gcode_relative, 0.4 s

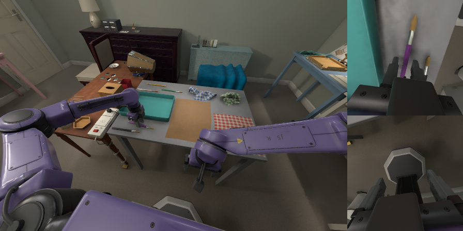R 290 -46 106, 0 0 -100, 0 -100 0, 94. L 504 324 25, -1 1 -100, -100 9 1, 30. Base. Camera 127 18 591, 64 15 -75, 23 -97 0

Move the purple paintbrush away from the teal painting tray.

T2 G91 G1 X-0.5 Y0.2 Z-1.6
